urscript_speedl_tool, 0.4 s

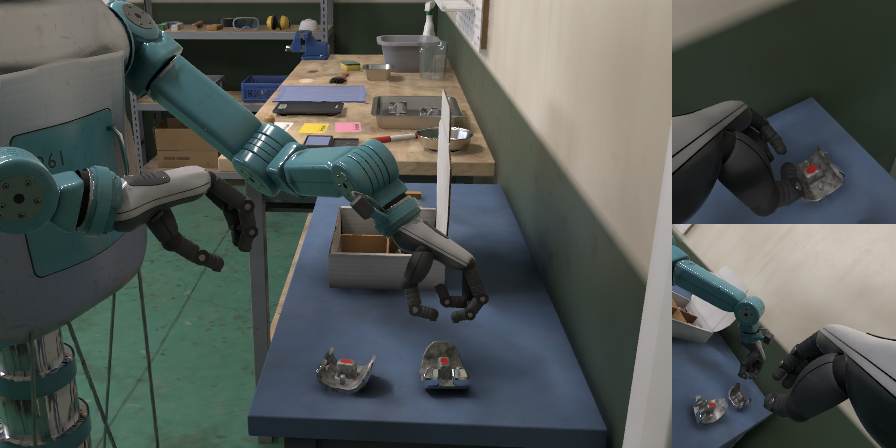R -118 297 738, 50 82 28, 72 -57 40, 19, tips 15 30 125, 21 64 126, 4 64 125. L 135 450 856, -2 93 -38, -100 0 6, 6, tips 18 -32 106, 18 -62 108, 7 -43 74. Base. Camera 1400, 0 34 94, 100 1 0

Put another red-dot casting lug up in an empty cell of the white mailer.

speedl(in_tool([0.000, 0.000, 0.000, 0.00, 0.00, 0.00]), a=5) # right
rq_move(206) # right
set_thumb([0.000, 0.000, 0.000]) # right
set_index([0.000, 0.000, 0.000]) # right
set_middle([0.000, 0.000, 0.000]) # right
speedl(in_tool([0.012, 0.000, 0.007, 0.03, 0.03, -0.08]), a=5) # left
rq_move(240) # left
set_thumb([0.000, 0.000, 0.000]) # left
set_index([0.000, 0.000, 0.000]) # left
set_middle([0.000, 0.000, 0.000]) # left
set_base([0.000, 0.000, 0.000])
